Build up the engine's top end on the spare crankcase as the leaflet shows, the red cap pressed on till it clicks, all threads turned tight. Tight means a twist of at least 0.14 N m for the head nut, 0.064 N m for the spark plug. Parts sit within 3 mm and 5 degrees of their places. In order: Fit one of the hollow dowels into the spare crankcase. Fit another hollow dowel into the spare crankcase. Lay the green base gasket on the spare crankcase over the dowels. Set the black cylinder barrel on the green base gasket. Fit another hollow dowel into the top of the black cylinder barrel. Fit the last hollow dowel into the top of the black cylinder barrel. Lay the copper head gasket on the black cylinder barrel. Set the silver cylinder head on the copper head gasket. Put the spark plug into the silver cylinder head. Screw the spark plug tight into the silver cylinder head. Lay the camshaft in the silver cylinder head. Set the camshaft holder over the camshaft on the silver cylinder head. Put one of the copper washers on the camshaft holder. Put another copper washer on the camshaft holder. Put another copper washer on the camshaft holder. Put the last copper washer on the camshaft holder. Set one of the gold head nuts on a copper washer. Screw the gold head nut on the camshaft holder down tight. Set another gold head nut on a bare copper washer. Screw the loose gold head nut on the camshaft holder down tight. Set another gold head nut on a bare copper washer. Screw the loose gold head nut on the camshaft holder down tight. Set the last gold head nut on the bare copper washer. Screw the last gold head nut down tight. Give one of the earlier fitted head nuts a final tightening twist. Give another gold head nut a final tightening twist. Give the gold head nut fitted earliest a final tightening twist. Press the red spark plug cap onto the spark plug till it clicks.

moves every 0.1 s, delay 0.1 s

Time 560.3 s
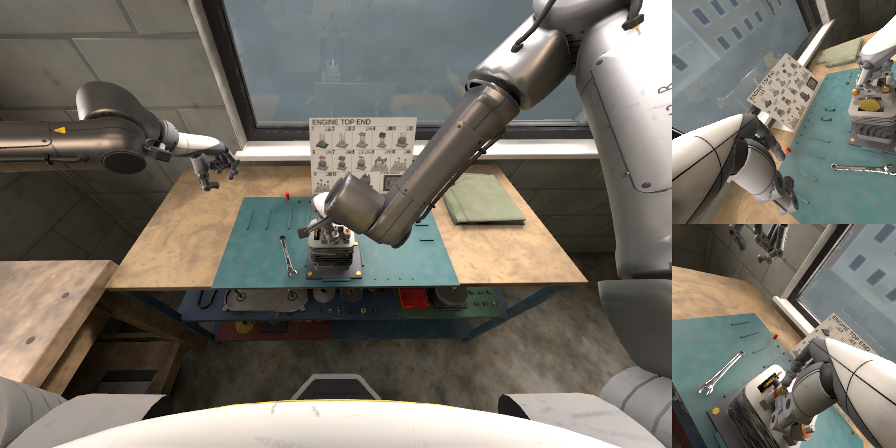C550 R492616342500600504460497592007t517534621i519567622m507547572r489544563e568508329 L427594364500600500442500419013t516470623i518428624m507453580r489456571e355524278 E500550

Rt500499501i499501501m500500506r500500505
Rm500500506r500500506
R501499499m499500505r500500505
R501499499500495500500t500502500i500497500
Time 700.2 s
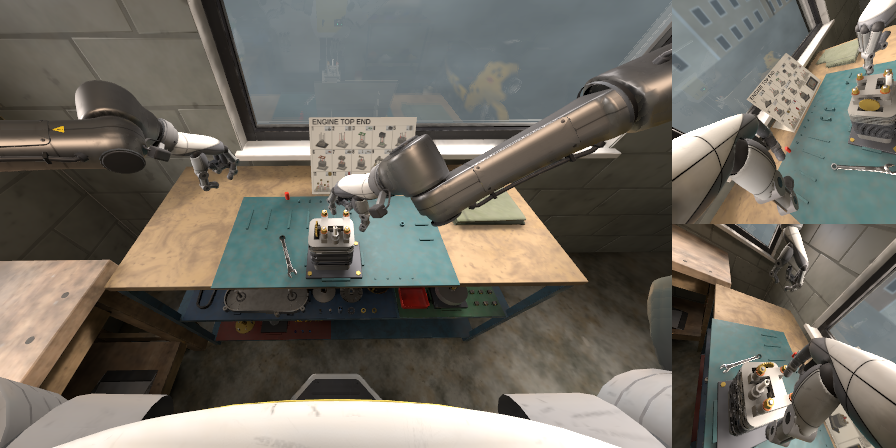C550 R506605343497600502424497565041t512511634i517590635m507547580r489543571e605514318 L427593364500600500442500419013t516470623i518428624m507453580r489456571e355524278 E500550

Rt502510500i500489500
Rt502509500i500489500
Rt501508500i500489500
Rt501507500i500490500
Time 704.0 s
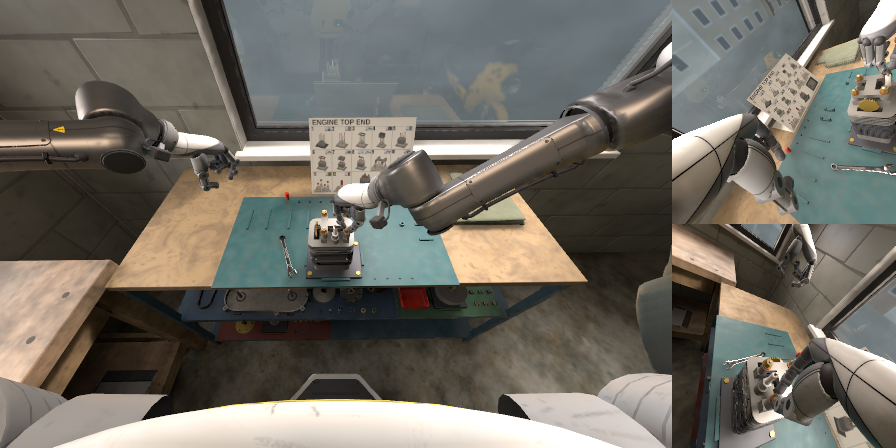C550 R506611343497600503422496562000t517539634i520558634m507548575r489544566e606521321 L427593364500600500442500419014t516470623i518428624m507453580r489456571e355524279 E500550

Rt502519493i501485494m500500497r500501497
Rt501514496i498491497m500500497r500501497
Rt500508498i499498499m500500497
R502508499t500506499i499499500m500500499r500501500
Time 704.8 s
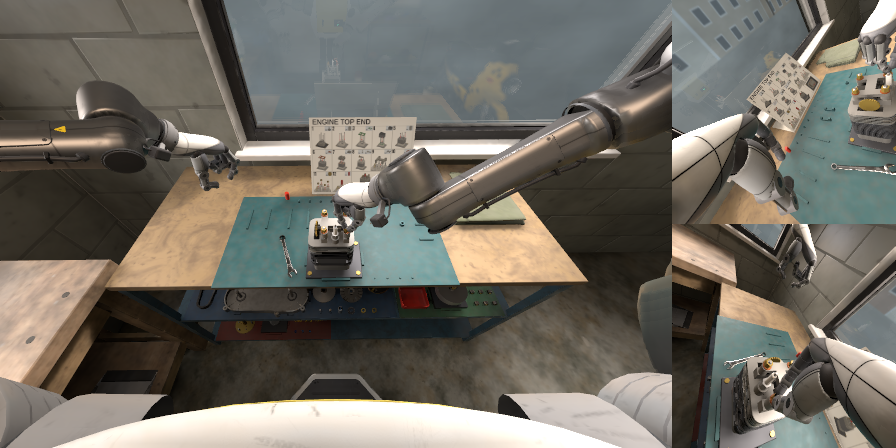C550 R506611343497600502422497562000t517539634i519556634m508547573r489545564e606520320 L427593364500600500442500419014t516470623i518428624m507453580r489456571e355524279 E500550

Rt500499500i500501500r500500499
R502502499t500499500
R502504498t500499500i500503500
R502506499t499495500i499507500m500499500
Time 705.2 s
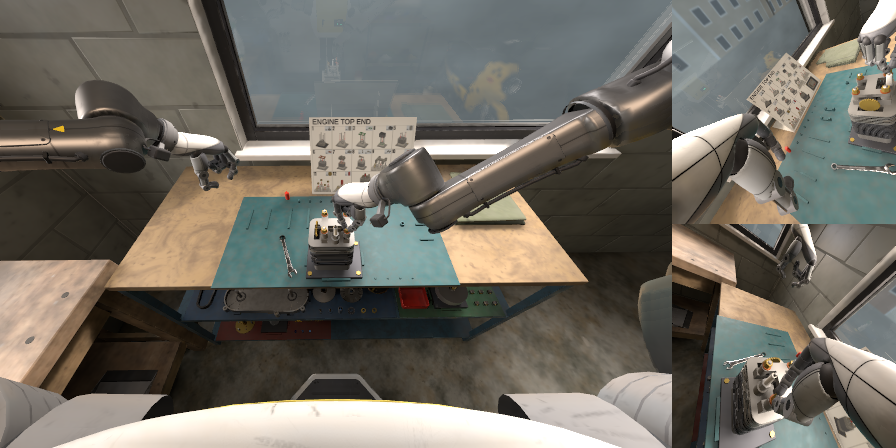C550 R506611343497600502422496562000t517538633i519556633m508549572r489545563e606520320 L427593364500600500442500419014t516470623i518428624m507453580r489456571e355524279 E500550

R502508499t499494500i498513501m499499504r500499504
R502508499t499494501i497516502m499498505r500499506
Ri496519504m499498504r500499506
Ri495520505m499498502r500500505
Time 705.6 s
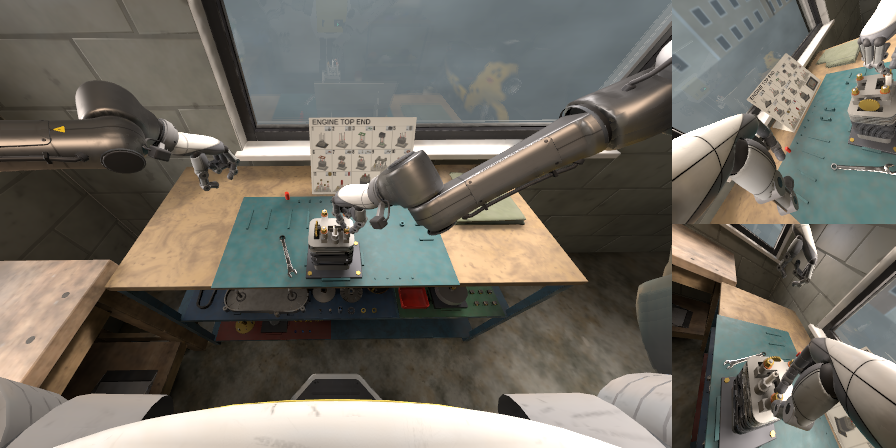C550 R506612343497600502422496562005t516532634i519559631m507548579r489544568e606521321 L427593364500600500442500419014t516470623i518428624m507453580r489456571e355524279 E500550

Ri495522505m499499501r500500503
Ri495517504
Ri500497500m500500501
Ri501492499
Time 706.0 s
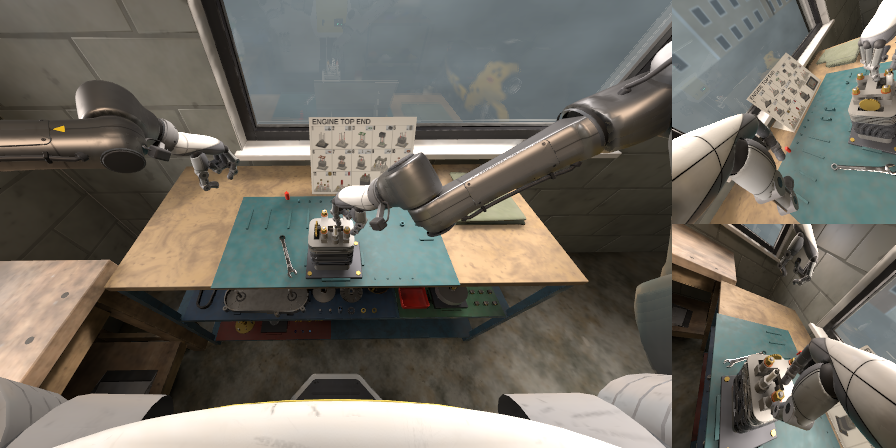C550 R506613343497600502422496562015t515532634i515578637m507547579r489544571e606522320 L427593364500600500442500419013t516470623i518428624m507453580r489456571e355524278 E500550

Ri501491499
hold
Rt501503500i501495500
Rt501504500i501494500
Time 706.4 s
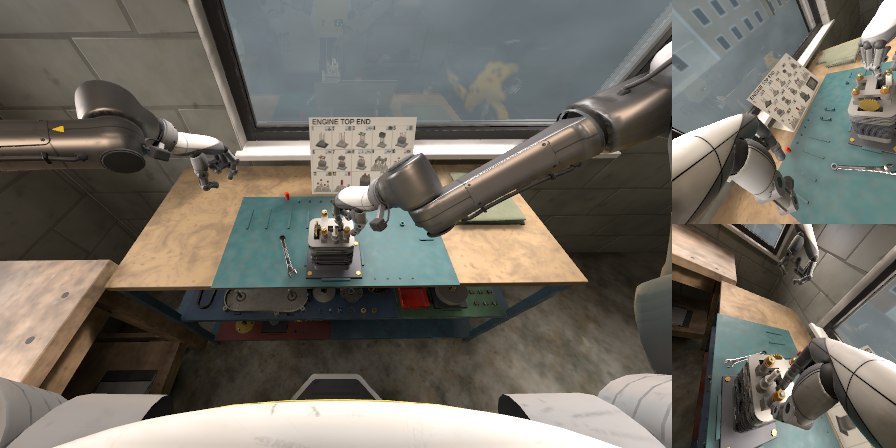C550 R506613343497600502422497562009t516533634i517569636m507547580r489544571e606522321 L427593364500600500442500419013t516470623i518428624m507453580r489456571e355524278 E500550

R501500499t501504500i501494500
Rt501504500i501494500
Rt500504500i500494500
Rt500499500i500494500
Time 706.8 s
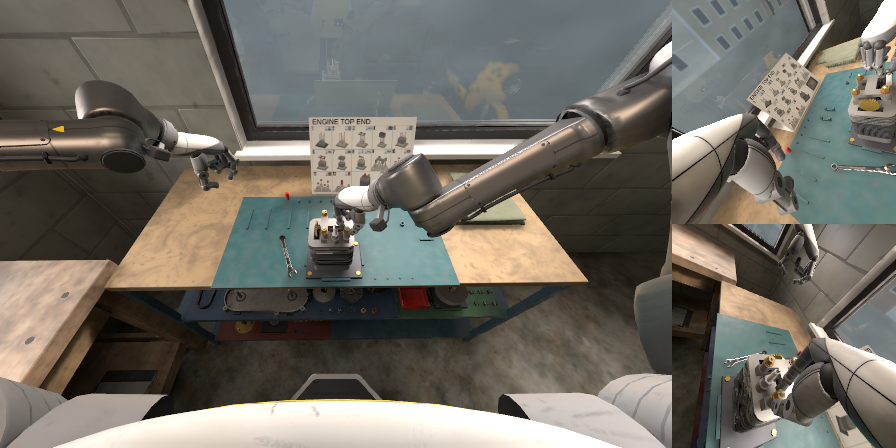C550 R506613343497600502422497562002t516536634i517563636m507547580r489544571e606522321 L427593364500600500442500419013t516470623i518428624m507453580r489456571e355524278 E500550

Rt500504499i500495498
Rt501509498i502491497m500500497r500500498
Rt501511497i502490496r500500497
Rt500502500i500496500m500499500r500500501
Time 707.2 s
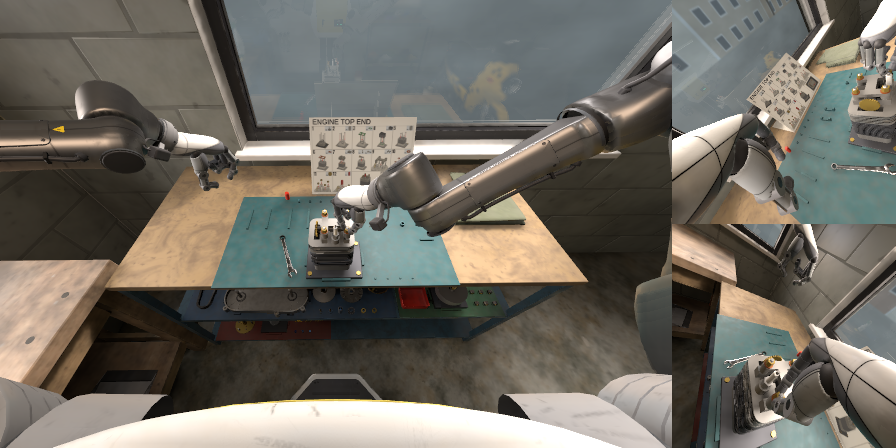C550 R506612343497600502422496562000t516538634i518558635m507548579r489544569e606521321 L427593364500600500442500419013t516470623i518428624m507453580r489456571e355524279 E500550

Rt500503499i500499499m500499501r500500502
Rt501507498i501495498m500499499r500501500
Rt501511497i501490496m500500497r500500497
Rt501511497
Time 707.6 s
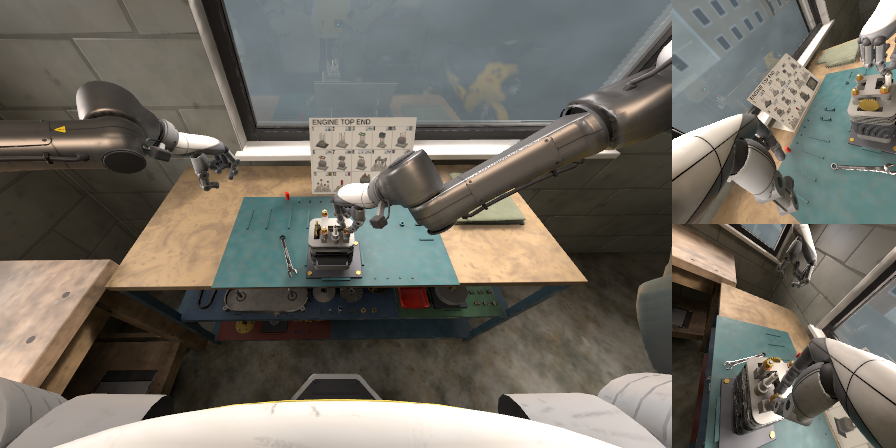C550 R506611343497600502422496562000t516537634i518559635m507548579r489544569e606521321 L427594364500600500442500419014t516470623i518428624m507453580r489456571e355524279 E500550

Rt501510498r500500497
R503507499t501511498m500500496r500500497
R503504499t501511498r500500497
R502501499t501509498i501493498m499499497
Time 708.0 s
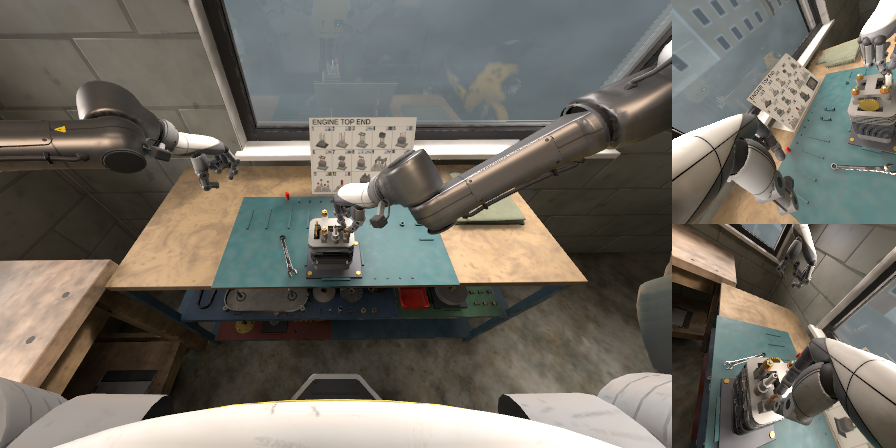C550 R506611343497600502421496562001t516537635i518559635m508549577r489544566e606520321 L427593364500600500442500419014t516470623i518428624m507453580r489456571e355524279 E500550

R502499499t500503498i500500499m499499500r500500502
R502493499t499497499i499508500m499498503r500500505
R502485499t499495500i498511500r500500506
R502479498
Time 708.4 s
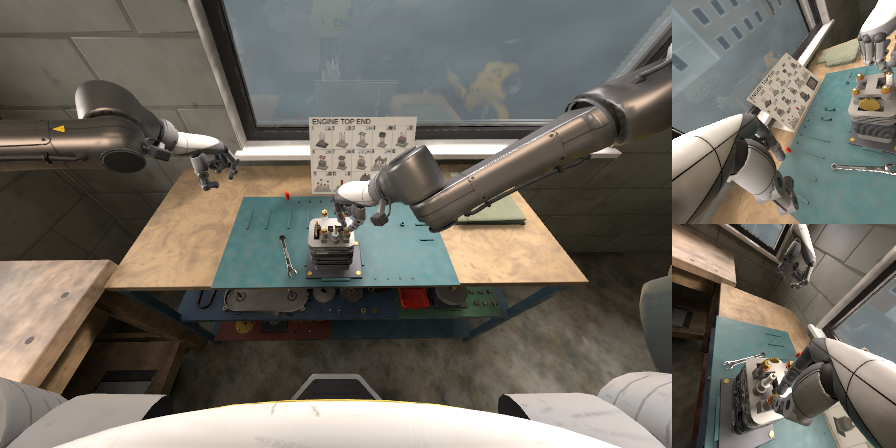C550 R506608342497600502422497562004t516535634i517564635m507547579r489544569e606517319 L427593364500600500442500419013t516470623i518428624m507453580r489456571e355524278 E500550

R501477498m500500501
R500482498i500502500
hold
R501498500
